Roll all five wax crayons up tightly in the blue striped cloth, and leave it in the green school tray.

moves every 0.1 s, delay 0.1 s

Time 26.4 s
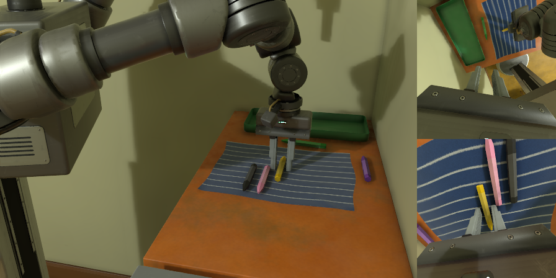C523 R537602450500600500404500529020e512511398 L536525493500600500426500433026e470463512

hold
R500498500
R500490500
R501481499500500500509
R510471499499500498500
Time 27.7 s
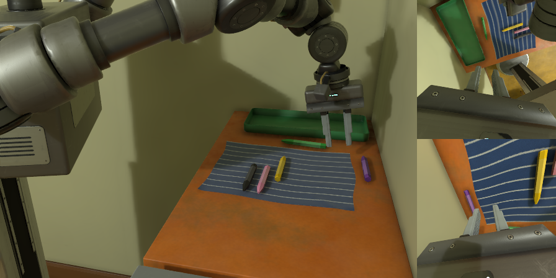C523 R572588449521598494406522525029e508509415 L536525493500600500426500433026e470463512

R524499501499499494500
R514500500
R507501499e501509506
R503500500499500499500
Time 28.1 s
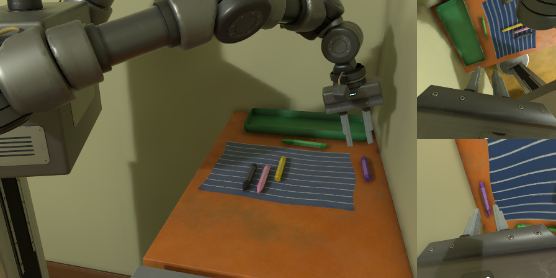C523 R579587449526596494407527524029e508513420 L536525493500600500426500433026e470463512

hold
hold
hold
hold
R503509500
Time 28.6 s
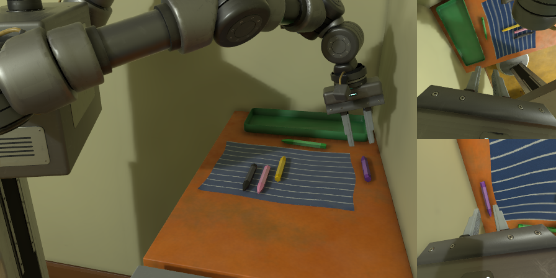C523 R579587449527596493407528524029e508514420 L536525493500600500426500433026e470463512

R505519500
R507528500
R508528500
R506524500
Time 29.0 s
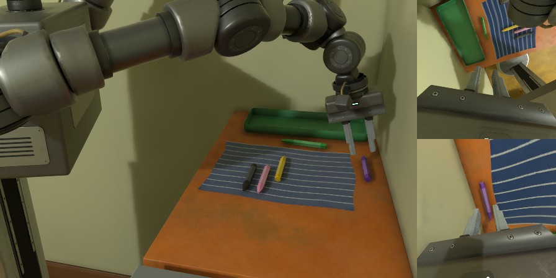C523 R582596449527596493407528524029e509522423 L536525493500600500426500433026e470463512

R504516500
R502508500
hold
R501501500500500500481
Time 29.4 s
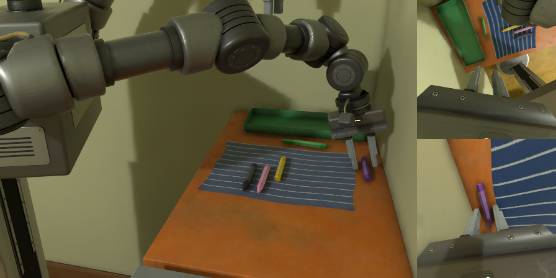C523 R583601449527596493407528524029e509526424 L536525493500600500426500433026e470463512

hold
hold
hold
L500500500
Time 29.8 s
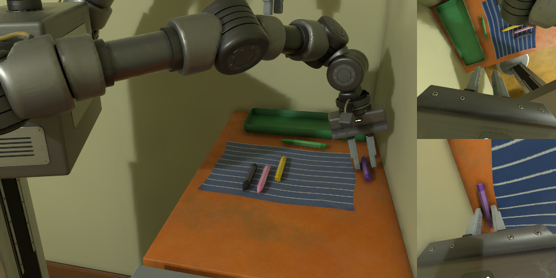C523 R583601449527596493407528524015e509526425 L536525493500600500426500433026e470463512

R500500499500500500496
hold
R499500500500500500496
hold
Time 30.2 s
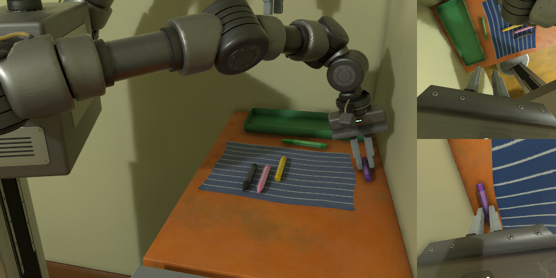C523 R583601449527596493407528524013e509526424 L536525493500600500426500433026e470463512

R500500500
R500499500
R500490500
R498480500
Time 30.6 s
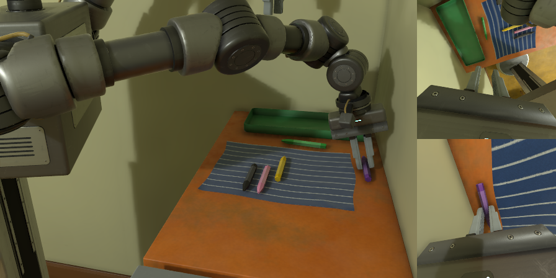C523 R583601449527596493407528524013e509526425 L536525493500600500426500433026e470463512

R486472504501500502500
R472471508501501504500
R459481512502501506500
R450494515502501507500
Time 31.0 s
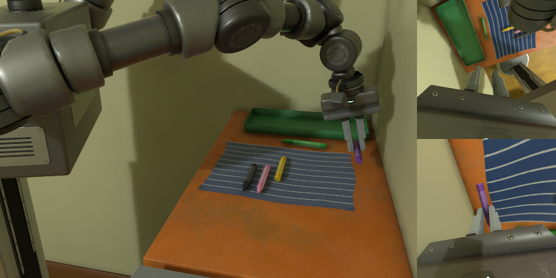C523 R573590452523597494406523525013e508513419 L536525493500600500426500433026e470463512

R446502516502501508500
R446503516502501508500
R446504517502502509500e499489490
R446504517502502509500e498490494
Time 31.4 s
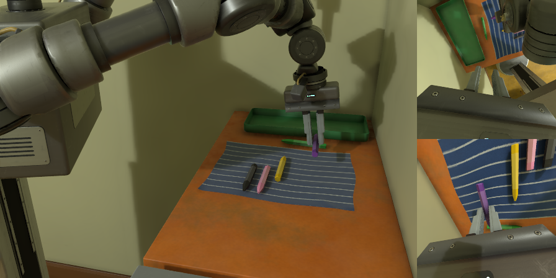C523 R554591458514599497405514527013e509508413 L536525493500600500426500433026e470463512

R446504516502502508500e499493495
R449504515502501508500e498492497
R459503513502501507500e498494500
R471502509501501505500
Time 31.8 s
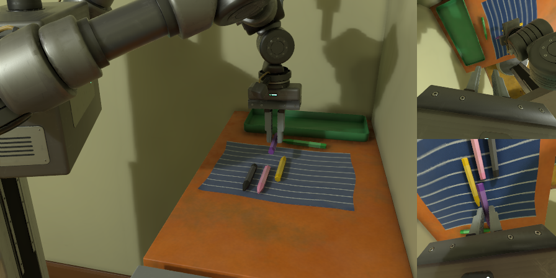C523 R532592465502600499404503529013e507503411 L536525493500600500426500433026e470463512

R484502505
R494501502
hold
hold
R500505500
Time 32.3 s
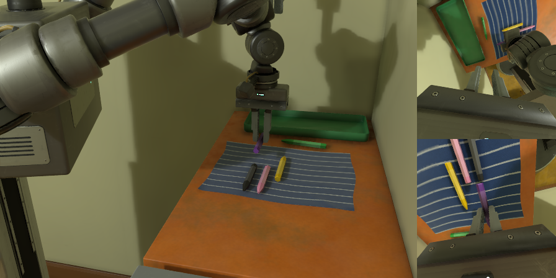C523 R528593466500600500404500530013e508504411 L536525493500600500426500433026e470463512

R500511500
R500515500
R500516500
R500515500
